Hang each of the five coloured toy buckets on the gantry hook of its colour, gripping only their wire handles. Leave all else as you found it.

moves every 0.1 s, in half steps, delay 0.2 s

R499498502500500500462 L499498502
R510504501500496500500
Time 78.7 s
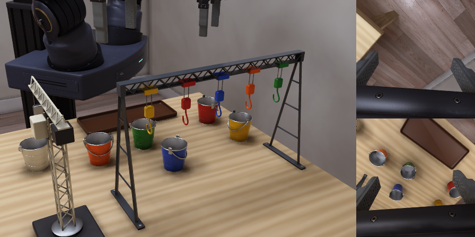C527 R471553444500600500533500594110e415480497 L522572528500600500533500594110e489487595

R527514501499490497500
R548524501497482495500
R566532499497476495500
R579536497497472495500
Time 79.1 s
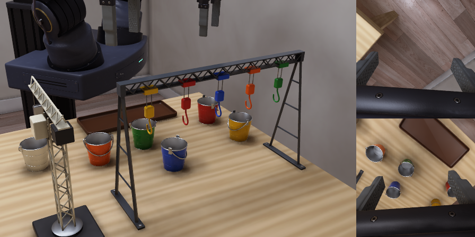C527 R475556444501600500528500596088e417480496 L522572528500600500533500594110e489487594

R587540498498472493500
R592542497498470493500
R592540497500470494500
R589540498501470492500
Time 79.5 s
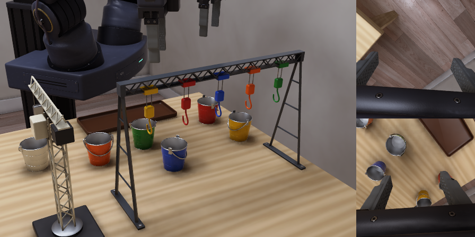C527 R493564443505600499507500600072e427484489 L522572528500600500533500594110e489487594

R590542497501468492500
R585542497501468492500
R585546497501468492500
R578546499501468492500
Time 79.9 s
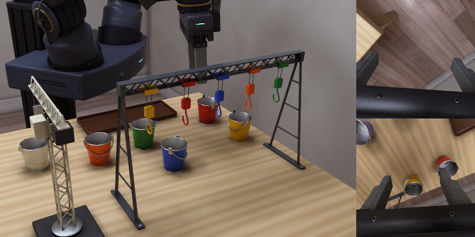C527 R513574442509600502484499599072e442491481 L522572528500600500533500594110e489487595

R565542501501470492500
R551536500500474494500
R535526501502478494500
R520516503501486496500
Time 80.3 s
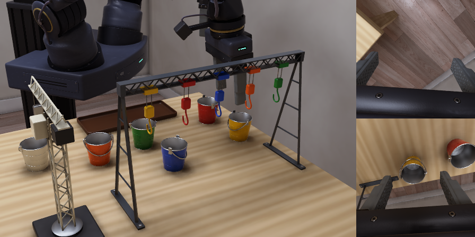C527 R529584441514599506461500592072e455501475 L522572528500600500533500594110e489487595

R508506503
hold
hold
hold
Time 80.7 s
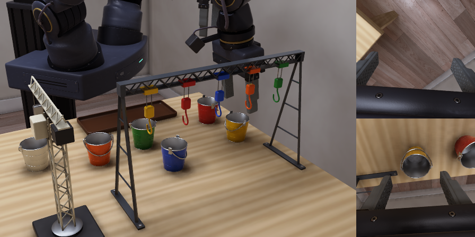C527 R533587441515599508454500589072e459506473 L522572528500600500533500594110e489487595

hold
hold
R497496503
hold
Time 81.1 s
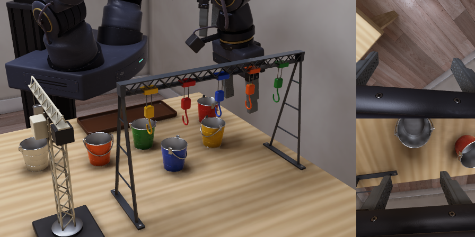C527 R533587441515599508454500589072e459506473 L522572528500600500533500594110e489487595

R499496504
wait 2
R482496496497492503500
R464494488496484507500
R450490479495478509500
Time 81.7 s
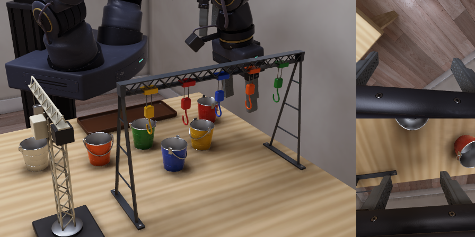C527 R533587442515599508454500589072e458506473 L522572528500600500533500594110e489487595

R445488475492474510500
R443490476492472510500
R446496478490472509500
R458504482490476509500
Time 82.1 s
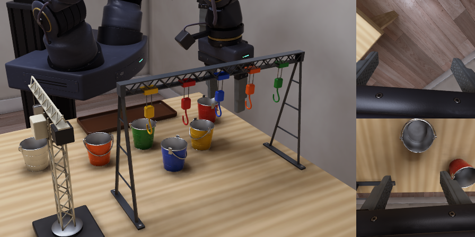C527 R524585437508600506441500580072e455504472 L522572528500600500533500594110e489487595

R470508488493480508500
R485506495496488505500
R494502500
R497498503
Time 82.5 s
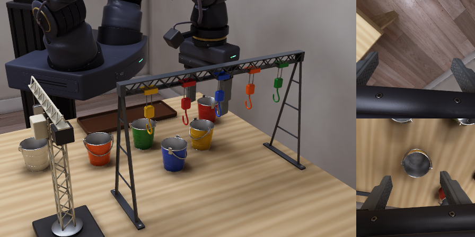C527 R515586433501600501427500568072e451502472 L522572528500600500533500594110e489487595

hold
R499498502500504500500
R499500502500516500500
R499504504500528500500
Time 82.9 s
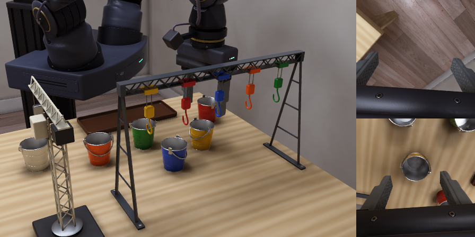C527 R514587433500600500425500567072e451502472 L522572528500600500533500594110e489487595

R499510504498534499500
R499518504498534499500
R499526504500522500500
R497532501
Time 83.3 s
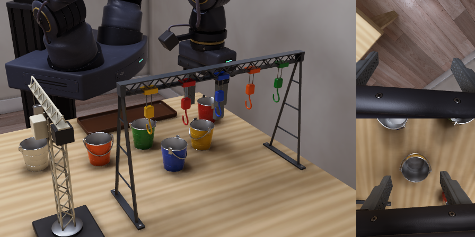C527 R514588433500600500438500579072e452502473 L522572528500600500533500594110e489487595

R497532501
R497524501
R499512502
hold
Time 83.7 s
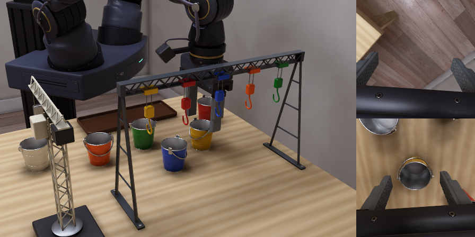C527 R514595433500600500446500584072e454504472 L522572528500600500533500594110e489487595

hold
R499496504500500500481
hold
hold
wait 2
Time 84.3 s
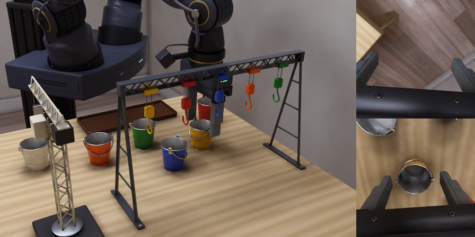C527 R514597433500600500446500584072e454504472 L522572528500600500533500594110e489487595

hold
hold
hold
R494478498494488504500
R490460492490476511500
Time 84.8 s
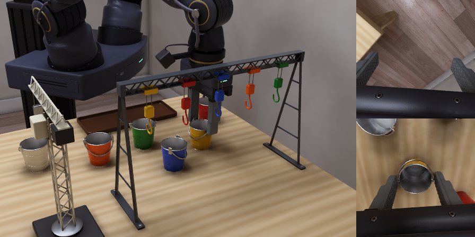C527 R514597433500600500446500584055e454504472 L522572528500600500533500594110e489487595

R485452489489470515500
R480452485486468516500
R477456482485470514500
R474458478485468514500
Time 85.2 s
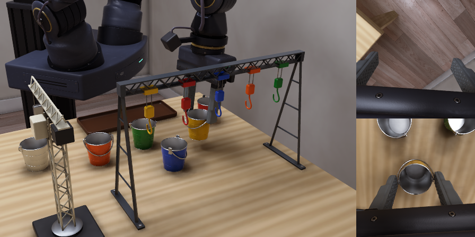C527 R512589431492599492432500573055e454502474 L522572528500600500533500594110e489487595

R470464475483468513500
R469466473481470513500
R468470470482470511500
R467474468482468511500
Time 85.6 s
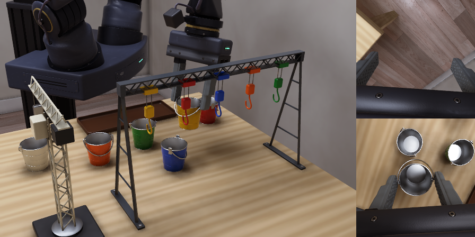C527 R506581425486596477417501555055e451498477 L522572528500600500533500594110e489487595

R463478464480468510500
R465480465480470508500
R464482463479468506500
R466486463480468504500
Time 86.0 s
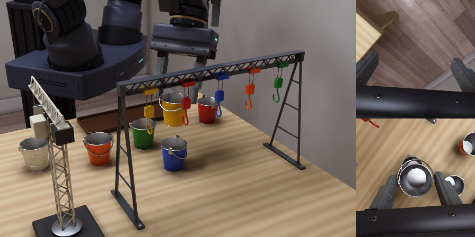C527 R499576417486591461406500534055e446494479 L522572528500600500533500594110e489487595

R467488466480468504500
R469490466480468504500
R473492468478468501500
R475492468479468499500
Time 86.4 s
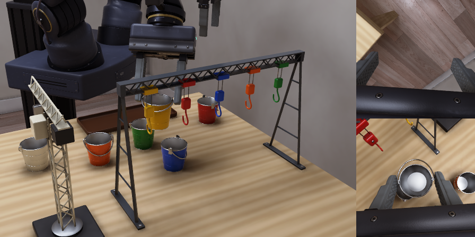C527 R492573409495583445400500510055e438490482 L522572528500600500533500594110e489487595

R476492471480468497500
R481494475480468497500
R486494478480468496500
R489494484482470496500
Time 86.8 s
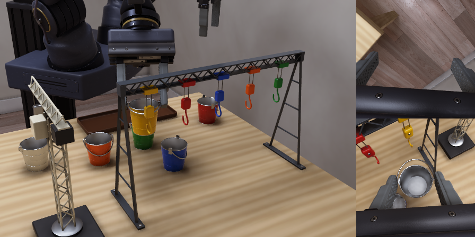C527 R487572402510574433401500485055e431487484 L522572528500600500533500594110e489487595

R492494491491480497500
hold
R499498502
hold
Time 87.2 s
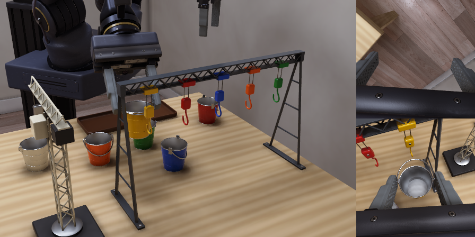C527 R485572398524567430405500468055e427485486 L522572528500600500533500594110e489487595

hold
R502500494
R507500485499502502500
R510500484
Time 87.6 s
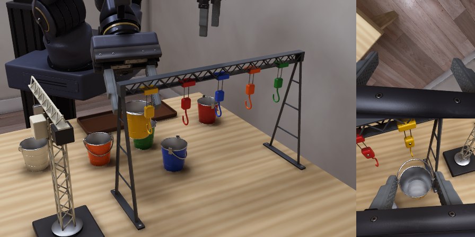C527 R485572398524567430405500468055e427485486 L522572528500600500533500594110e489487595

R509500486
R505502491
R502508494
R499512497
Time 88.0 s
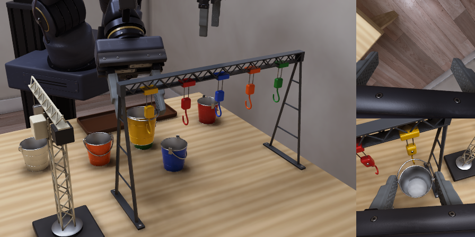C527 R487573394523567429405500469055e430487483 L522572528500600500533500594110e489487595

R501518498
R503522499
R503526497
R503526492
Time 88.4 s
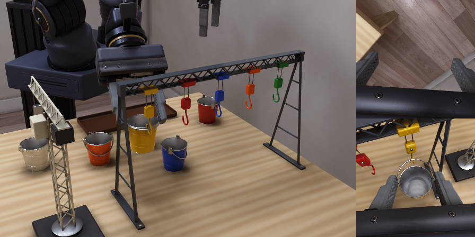C527 R487576393523567429405499469055e432488482 L522572528500600500533500594110e489487595

R506522487
R507516485
R507512485
R508508484
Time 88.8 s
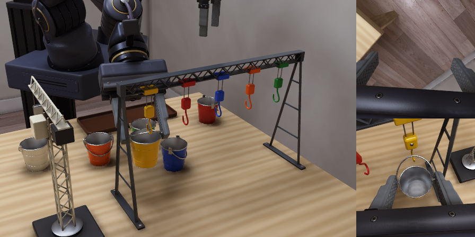C527 R489582391523567429405500469056e436491479 L522572528500600500533500594110e489487595

R508506484
R505502491
hold
hold
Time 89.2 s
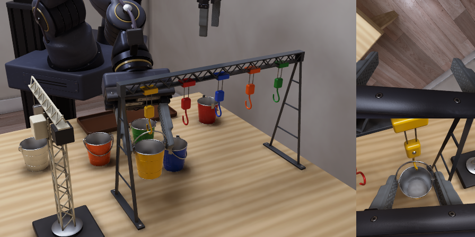C527 R491584387523567429405499469055e439494476 L522572528500600500533500594110e489487595

hold
hold
hold
hold
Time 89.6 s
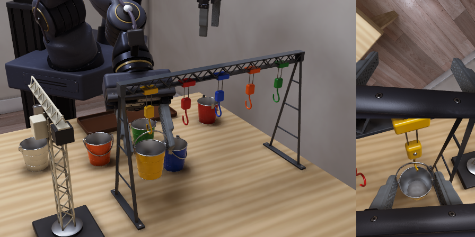C527 R491584387523567429405500469055e439494476 L522572528500600500533500594110e489487595

R499498502500500500505
R499498502500500500504
hold
hold
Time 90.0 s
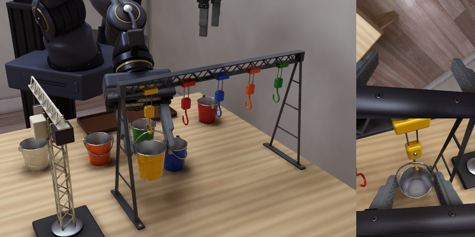C527 R491584387523567429405500469057e439494475 L522572528500600500533500594110e489487595

hold
hold
hold
hold
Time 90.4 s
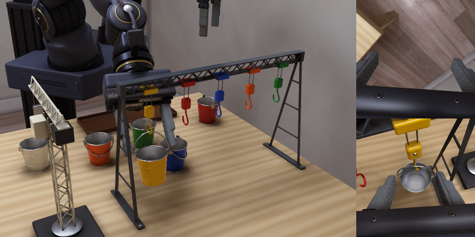C527 R491584387523567429405500469059e439494475 L522572528500600500533500594110e489487595

hold
hold
R494494517
R489492532
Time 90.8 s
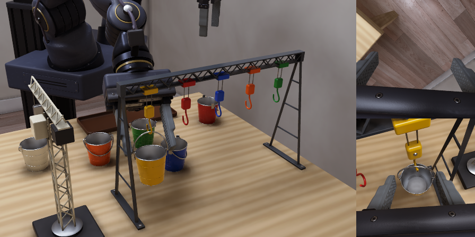C527 R491584387523567429405500469059e439494475 L522572528500600500533500594110e489487595

R482486547
R481484557500502500512
R485490569508506503500
R489500576520510504500
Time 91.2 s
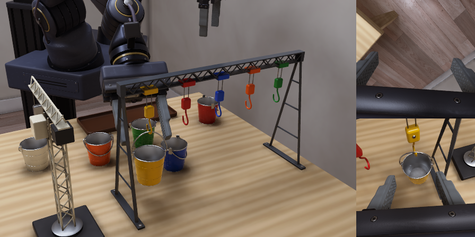C527 R488582394523567429405499469059e437491479 L522572528500600500533500594110e489487595

R491508583527512507500
R490512587531510508500
R489514589533506509500
R490514587533504507500
